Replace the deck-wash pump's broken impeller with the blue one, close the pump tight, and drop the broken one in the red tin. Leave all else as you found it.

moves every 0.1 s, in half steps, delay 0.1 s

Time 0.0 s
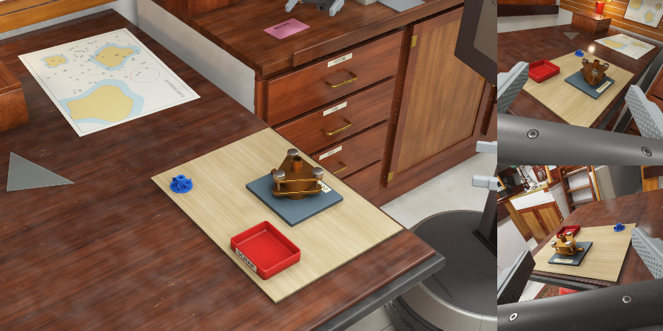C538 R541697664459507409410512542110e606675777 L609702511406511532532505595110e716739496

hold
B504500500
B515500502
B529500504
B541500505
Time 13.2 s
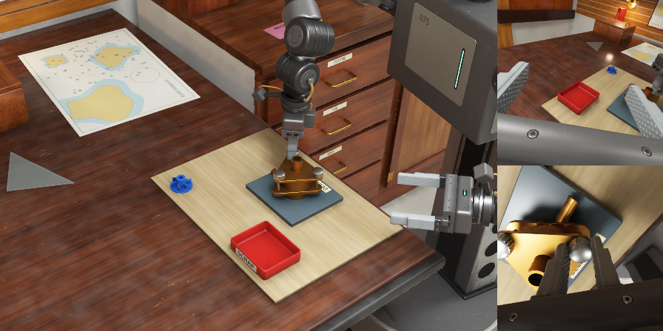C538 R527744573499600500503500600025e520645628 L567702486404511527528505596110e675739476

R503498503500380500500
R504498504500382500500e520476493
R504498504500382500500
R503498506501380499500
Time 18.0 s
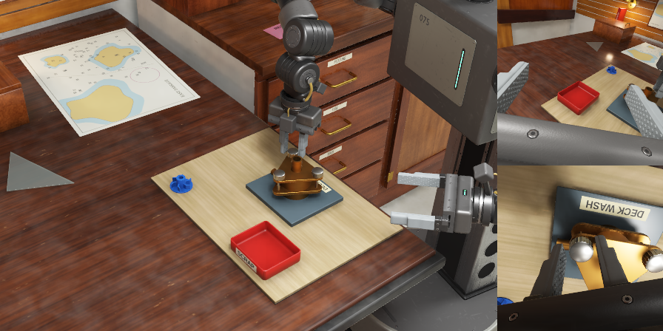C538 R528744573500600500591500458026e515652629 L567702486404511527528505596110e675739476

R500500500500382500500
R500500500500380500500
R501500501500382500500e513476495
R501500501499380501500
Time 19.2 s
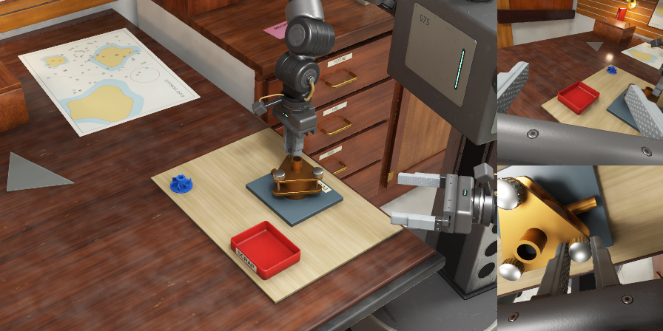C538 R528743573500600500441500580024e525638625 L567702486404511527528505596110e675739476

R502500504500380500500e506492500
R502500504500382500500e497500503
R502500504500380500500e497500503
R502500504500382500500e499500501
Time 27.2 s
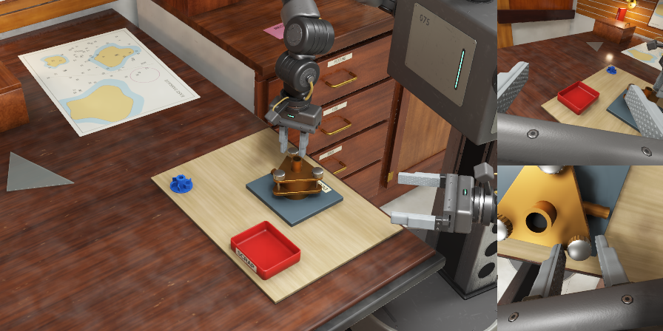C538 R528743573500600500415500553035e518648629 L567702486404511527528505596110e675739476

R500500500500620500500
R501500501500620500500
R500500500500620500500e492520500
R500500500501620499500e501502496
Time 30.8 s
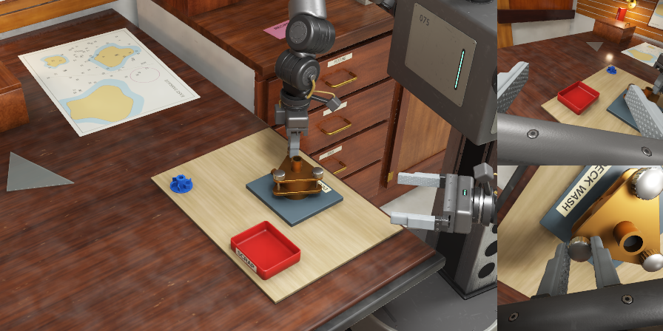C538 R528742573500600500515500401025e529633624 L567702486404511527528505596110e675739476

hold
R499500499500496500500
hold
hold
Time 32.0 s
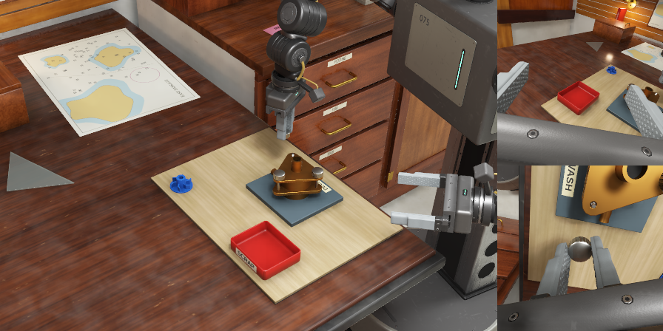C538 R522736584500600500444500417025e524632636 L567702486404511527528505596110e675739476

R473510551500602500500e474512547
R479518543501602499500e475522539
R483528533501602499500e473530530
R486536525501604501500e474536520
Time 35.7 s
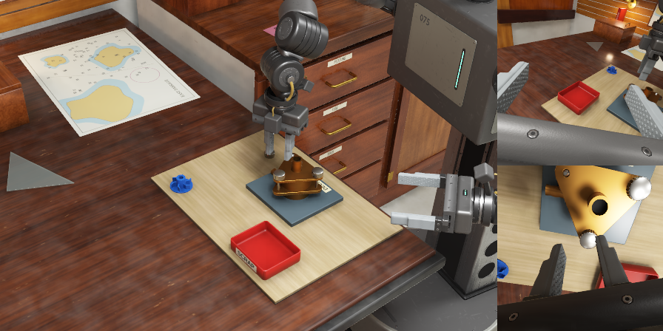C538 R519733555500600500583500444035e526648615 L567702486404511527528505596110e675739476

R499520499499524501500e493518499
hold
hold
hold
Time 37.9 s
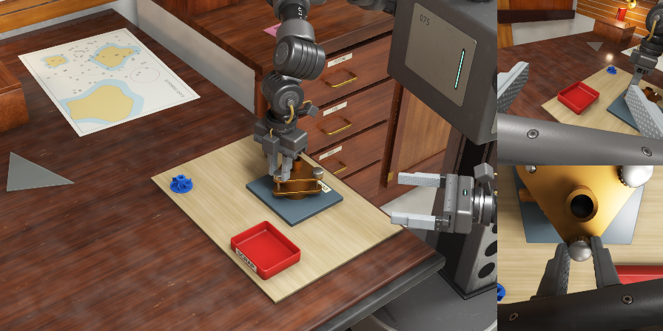C538 R519744553501600499584499445024e524656613 L567702486404511527528505596110e675739476

R500498503500384503500
R500498503499384501500
R500498503499382501500e520470493
R500498503501382501500e517480494
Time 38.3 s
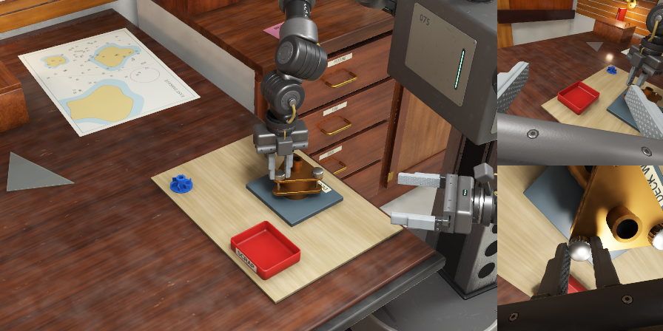C538 R519744553501600499596500528024e527651612 L567702486404511527528505596110e675739476

R500498503500382503500e506494497
R500498503499384501500e501498499
R500498503499384501500e500498500
R500498503499382501500e500498500
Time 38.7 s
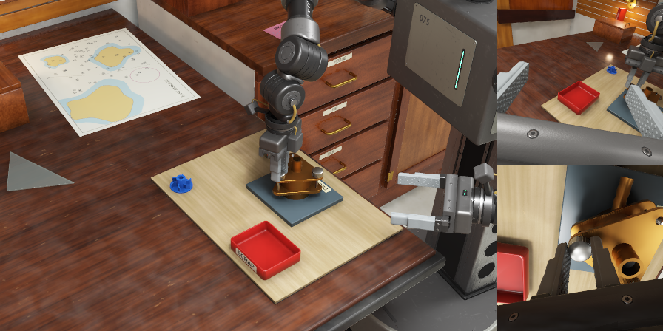C538 R519744553501600500541500591024e529648611 L567702486404511527528505596110e675739476

R500498503499382501500e499500501
R499498501499384501500e499502501
R499498501499386501500e499498501
R499498501499384501500e501494501
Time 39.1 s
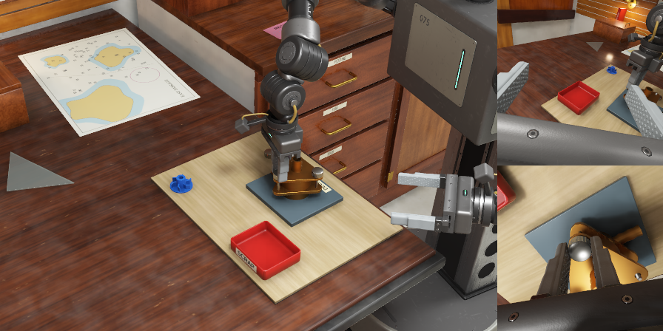C538 R519744553500600500456500590024e529648611 L567702486404511527528505596110e675739476

R499498501499382501500e500496503
R500498503500384500500e497502503
R500498503500386500500e499498501
R500498503500384500500e500498500
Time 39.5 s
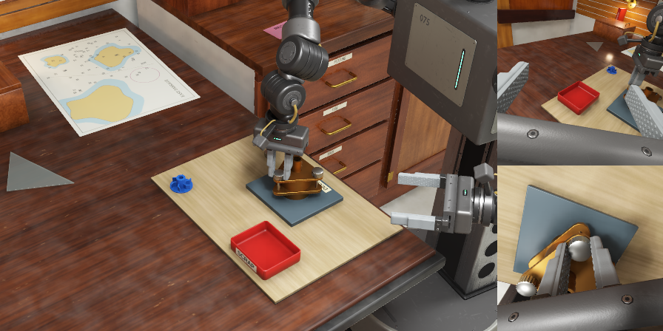C538 R519744553500600500403500525024e529648611 L567702486404511527528505596110e675739476

R500498503500382500500e500500500
R501498501500384500500e499502501
R501498501500384500500e499500501
R501498501500384500500e503496500
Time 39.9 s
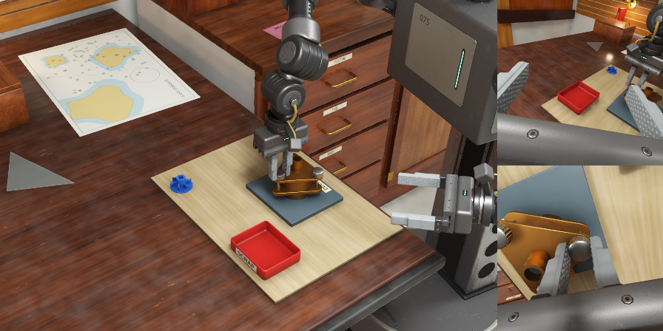C538 R519744553500600500418500442024e529648611 L567702486404511527528505596110e675739476

R501498501500382500500e503496500
R501498501500382500500
R501498501500398500511
R500498503500482500500
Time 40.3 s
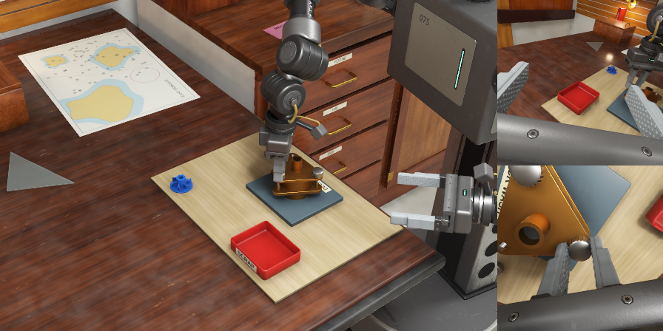C538 R519744553500600500491500400024e530647611 L567702486404511527528505596110e675739476

R500498503500568500500
R500500500500610500500
R500502500500618500500
R500500500500620500500
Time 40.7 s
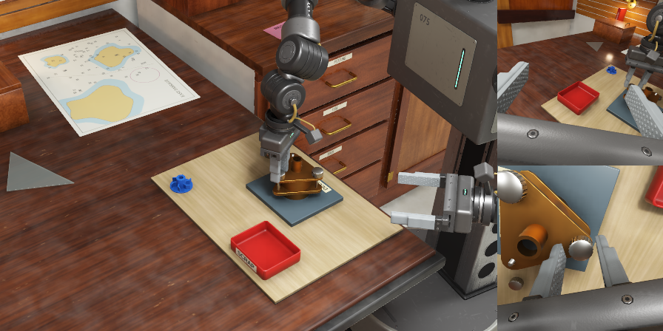C538 R519744553500600500446500416035e529649611 L567702486404511527528505596110e675739476

R500500500500620500500
R500500500500618500500
R500500500500618500500
R500500500500618500500e494512500
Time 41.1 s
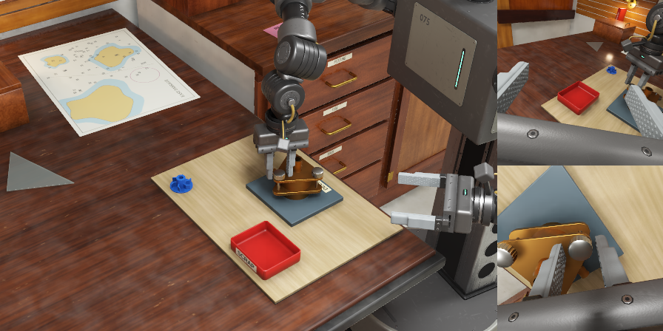C538 R519743553500600500401500488035e525655612 L567702486404511527528505596110e675739476

R500500500500620500500e497506500
R500498500500618500500e500502500
R500500500500618500500e501498501
R499500501500620500500e501498499
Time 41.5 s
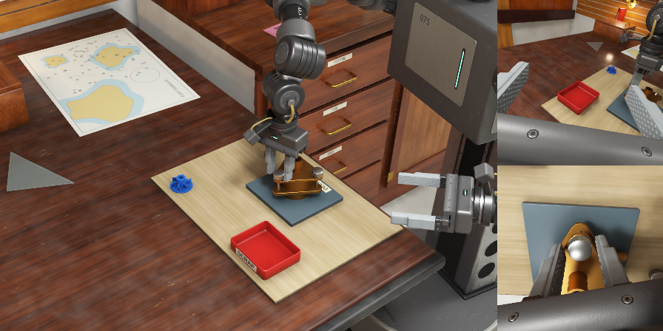C538 R519744553500600500428500570035e524657613 L567702486404511527528505596110e675739476

R501500501501618499500e500500500
R501500501501618499500e500498503
R500500500500620500500e501498499
R500500500500618500500e500500500
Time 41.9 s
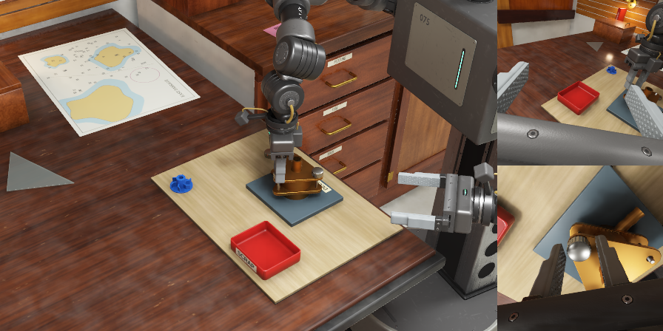C538 R519744553500600500509500600035e524657612 L567702486404511527528505596110e675739476

R500500500500618500500e500500500
R500500500500618500500e501496501
R500498500500618500500
R501498501501618499500e499504501
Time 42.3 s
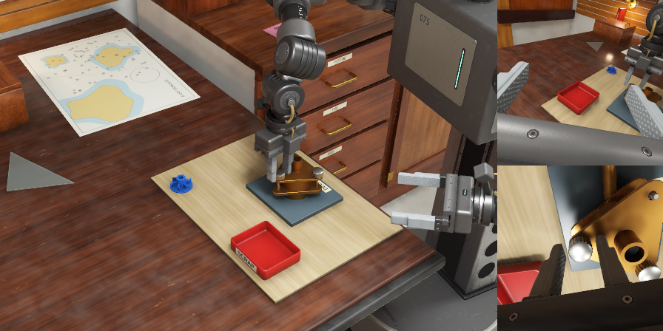C538 R519744553500600500583500556035e524656612 L567702486404511527528505596110e675739476

R500500500500618500500e503494500
R500500500500620500500e500498500
R500500500500620500500e499502501
R499500501500618500500
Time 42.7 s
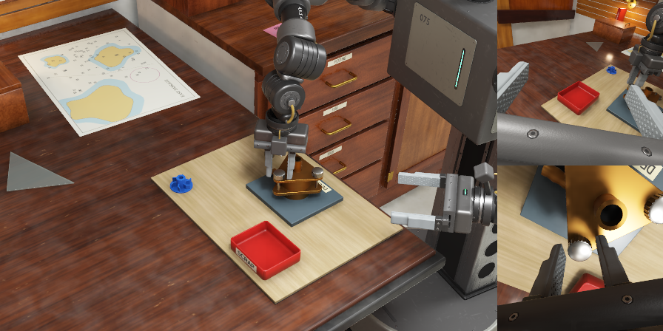C538 R519743553500600500596500471035e524657612 L567702486404511527528505596110e675739476

R499500501500602500480e493516502
R500500500499520499500
R500500500499432499500
R501498501500388500500e513472498
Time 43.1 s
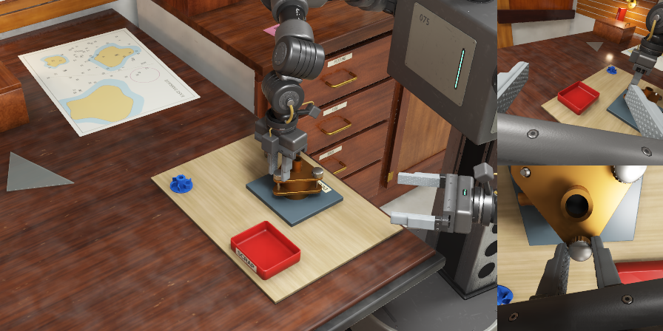C538 R519744553500600500577500437025e523659613 L567702486404511527528505596110e675739476

R500498503500380500500
R500498503500382500500
R500498503501380501500e520468493
R500498503500380503500
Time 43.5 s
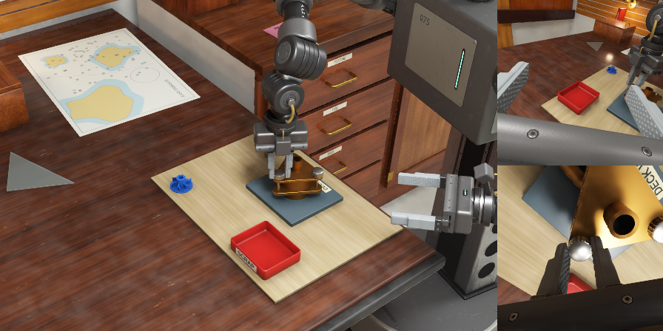C538 R519744553501600500598499519025e525653612 L567702486404511527528505596110e675739476

R500498503499380501500
R500498503500382500500
R500498503499382501500e507490498
R500498503499382501500e500500500
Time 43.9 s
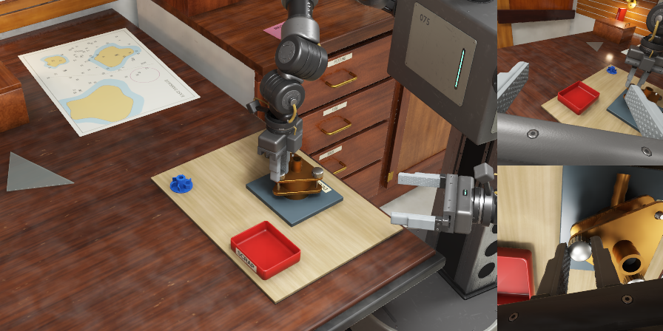C538 R519744553501600500547500588025e529648611 L567702486404511527528505596110e675739476

R500498503499382501500e499502499
R500498503499382501500e500498500
R500498503499382501500e500500500
R500498503500382500500e499502501
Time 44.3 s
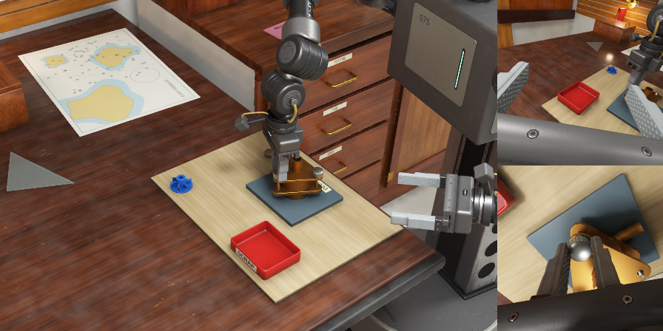C538 R519744553500600500461500592025e529648611 L567702486404511527528505596110e675739476

R500498503500382500500e500498500
R500498503500380500500e500498500
R500498503500380500500e499500501
R500498503500382500500e499502501
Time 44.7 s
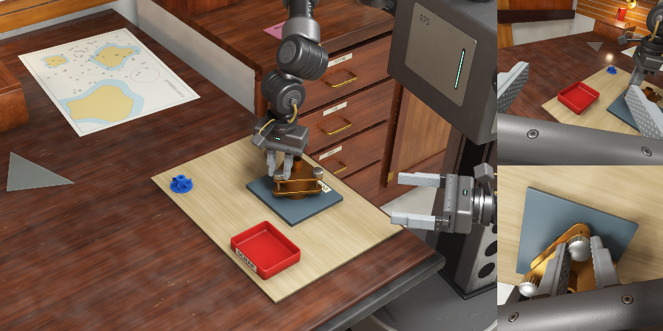C538 R519744553500600500404500528025e530648611 L567702486404511527528505596110e675739476

R500498503499382501500e499500501
R500498503499382501500e499500501
R501498501500380500500e501498499
R501498501500380500500e501498499
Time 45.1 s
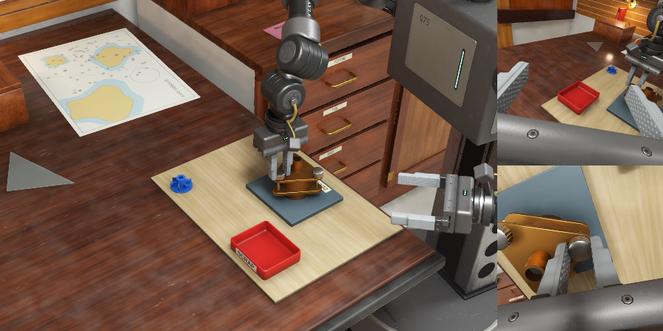C538 R519743553500600500417500444024e529648611 L567702486404511527528505596110e675739476

R501498501500380500500e500500500
R501498501500382500500
R500498503500390500500
R500498503500430500500
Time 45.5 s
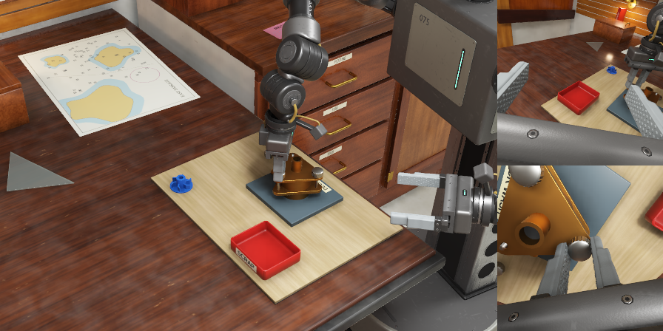C538 R519743553500600500491500400024e530647611 L567702486404511527528505596110e675739476

hold
R500498503500496500500
hold
hold
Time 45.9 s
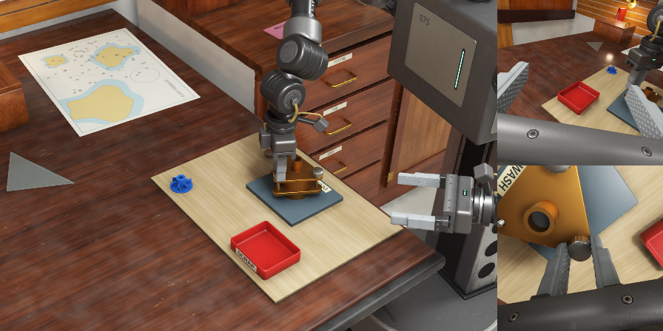C538 R519743553500600500512500401024e532645610 L567702486404511527528505596110e675739476

R501500501500552500510
R501500501500600500500
R501500501500618500500
R499500501500620500500
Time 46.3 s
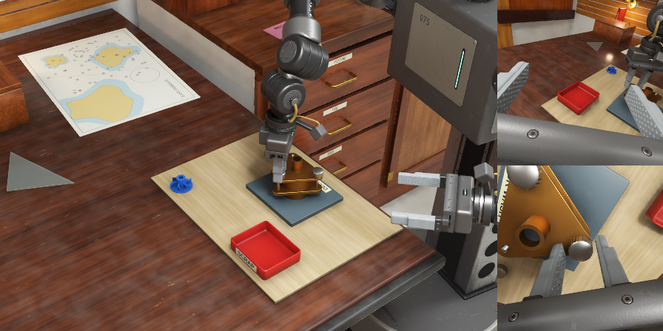C538 R519743553500600500466500406034e530647611 L567702486404511527528505596110e675739476

R499500499500618500500
R500500500500618500500
R500500500500620500500
R499498501500620500500
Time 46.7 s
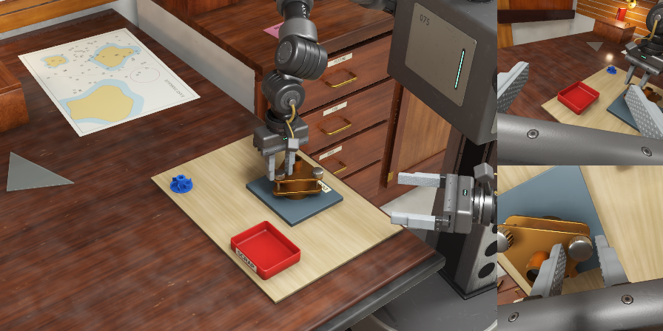C538 R519743553500600500406500467034e526653612 L567702486404511527528505596110e675739476

R500500500500618500500e493514502
R501500501500618500500e500500500
R500500500500618500500e503494500
R500500500500618500500e500500500
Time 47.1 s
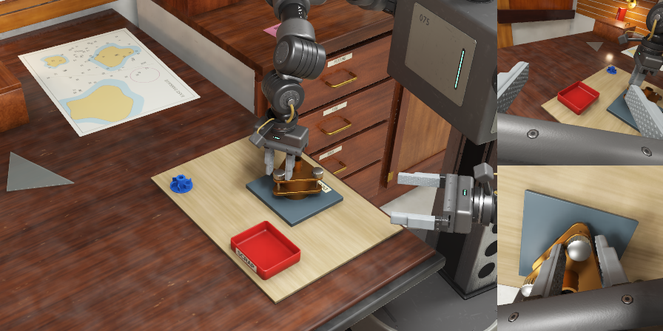C538 R519743553500600500415500552034e524657613 L567702486404511527528505596110e675739476

R500500500501618499500e500502500
R501500501501618499500e500502500
R500498500500620500500e500502500
R500498500500618500500e500498500
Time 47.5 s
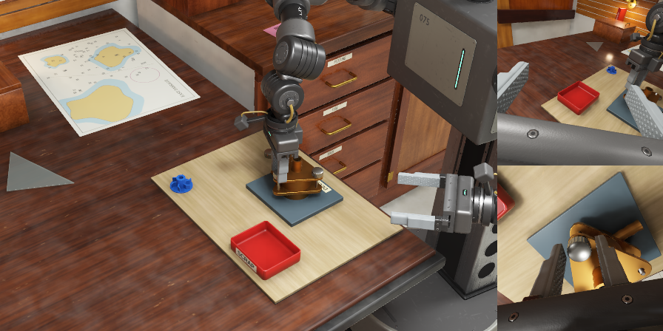C538 R519743553500600500486500599034e524657612 L567702486404511527528505596110e675739476

R500500500500618500500e500498500
R500500500500618500500e500500500
R501500501500620500500e500500500
R500500500500620500500e501496501
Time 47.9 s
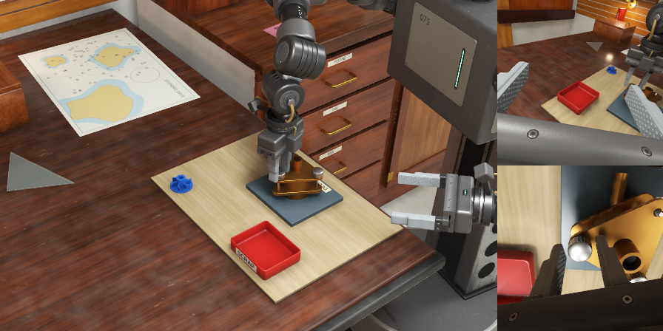C538 R519743553500600500568500573034e524657612 L567702486404511527528505596110e675739476

R500500500500620500500e500500500
R501500501501620499500e500502500
R500500500500618497500e499502501
R500500500500616500500e499504501
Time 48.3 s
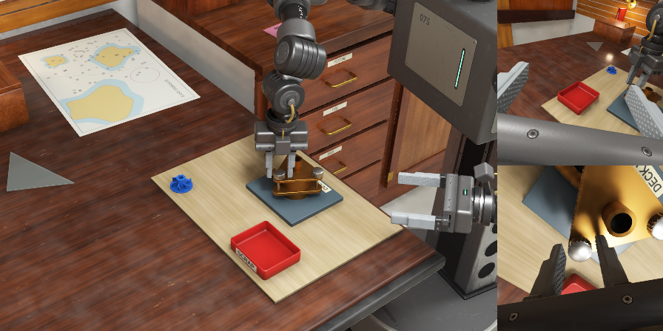C538 R519743553500600500600500493034e524657612 L567702486404511527528505596110e675739476

R500498500500618500500e497506500
R500500500500604500481e499502501
R499500501500522500500
R499500501500432500500
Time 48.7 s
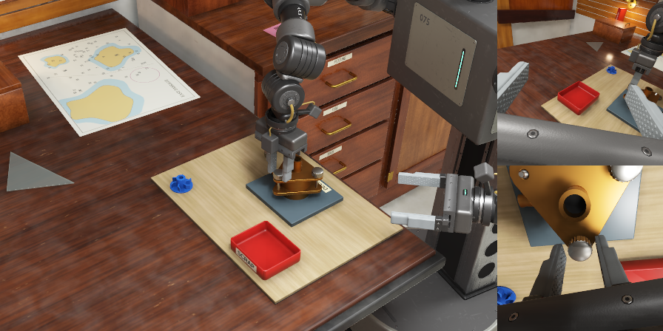C538 R519743553500600500568500427029e524657613 L567702486404511527528505596110e675739476

R500498500500388500500e513472498
R500498500500380500500
R500498500500380500500
R500498500499382501500e518470498
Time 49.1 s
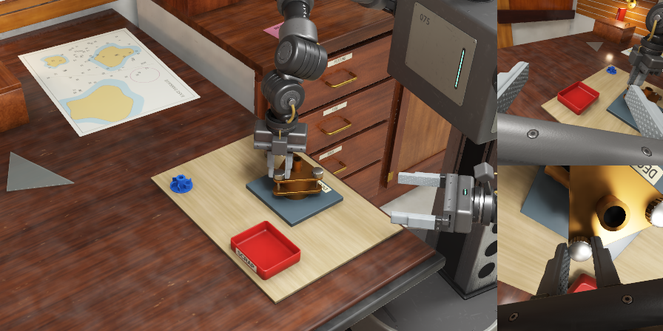C538 R519743553500600500600500497025e526653612 L567702486404511527528505596110e675739476

R500498500499380501500
R501498501500380500500e511482499
R501498501499382501500e503494500
R501498501499382501500e500498500
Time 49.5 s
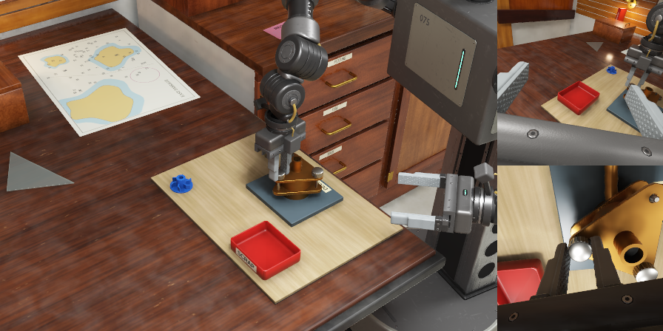C538 R519743553500600500565500576025e529648611 L567702486404511527528505596110e675739476

R501498501499382501500e499500501
R501498501499384501500e500498500
R501498501499382501500e499498501
R501498501499380501500e497500503
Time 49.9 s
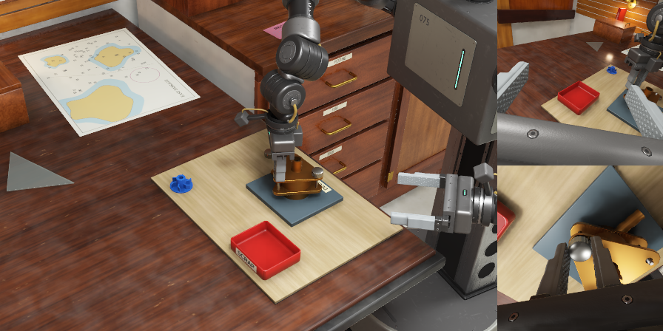C538 R519743553500600500483500599025e530648611 L567702486404511527528505596110e675739476

R501498501499380499500e496502504
R501498501499382499500e499500501
R500498503500382500500e499498501
R500498503500380500500e497500503
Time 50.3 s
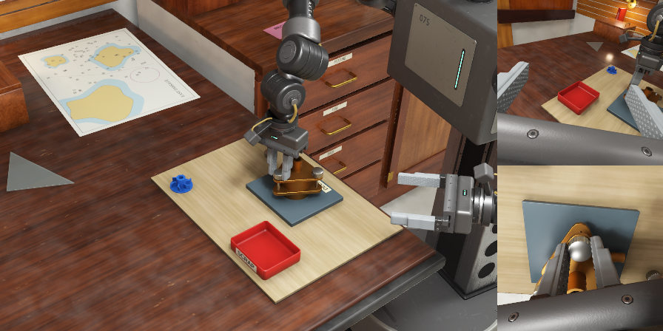C538 R519743553500600500412500548025e530648611 L567702486404511527528505596110e675739476

R500498503500384500500e497500503
R500498503500382500500e499502501
R500498503500382500500e501498501
R500498503500382500500e501496501
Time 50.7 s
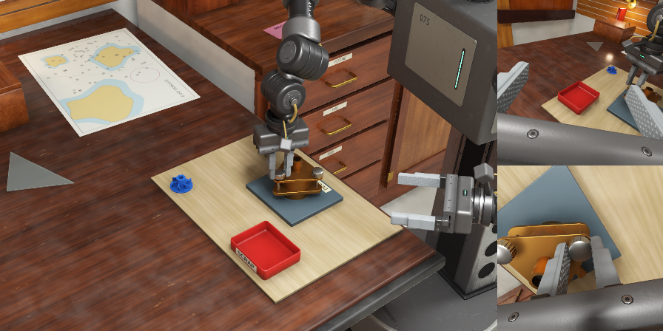C538 R519743553500600500407500463025e529648611 L567702486404511527528505596110e675739476

R500498503500382500500e499498501
R500498503500382500500e501496501
R500498503499382499500e504492501
R499498501500398500510
